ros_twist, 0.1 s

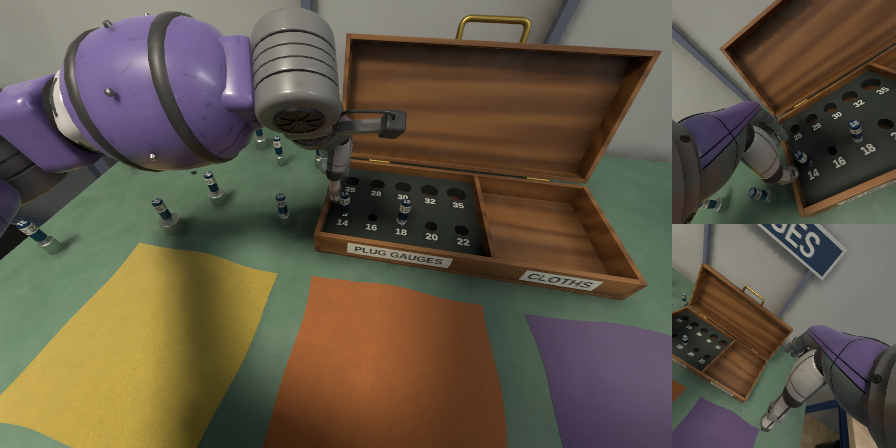R 390 -352 403, 0 0 -100, 100 0 0, 96, tips 15 -12 123, 21 106 124, 4 106 125, -13 107 122. L 517 59 104, 2 -2 -100, -100 0 -2, 43, tips 14 -18 124, 21 -76 125, 4 -75 126, -13 -76 122. Base. Head 9 49. Camera 184 11 384, 65 10 -75, 15 -99 0

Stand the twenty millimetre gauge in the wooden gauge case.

right_twist: {linear: {x: 0.000, y: 0.000, z: 0.000}, angular: {x: 0.00, y: 0.00, z: 0.00}}
right_gripper: {position: 0.096}
right_thumb: {thumb_x: 0.000, thumb_y: 0.000, thumb_z: 0.000}
right_index: {index_x: 0.000, index_y: 0.000, index_z: 0.000}
right_middle: {middle_x: 0.000, middle_y: 0.000, middle_z: 0.000}
right_ring: {ring_x: 0.000, ring_y: 0.000, ring_z: 0.000}
left_twist: {linear: {x: -0.024, y: 0.184, z: 0.008}, angular: {x: 0.08, y: 0.04, z: -0.01}}
left_gripper: {position: 0.043}
left_thumb: {thumb_x: 0.000, thumb_y: 0.000, thumb_z: 0.000}
left_index: {index_x: 0.000, index_y: 0.000, index_z: 0.000}
left_middle: {middle_x: 0.000, middle_y: 0.000, middle_z: 0.000}
left_ring: {ring_x: 0.000, ring_y: 0.000, ring_z: 0.000}
cmd_vel: {linear: {x: 0.000, y: 0.000}, angular: {z: 0.00}}
head: {pan: 0.00, tilt: 0.00}
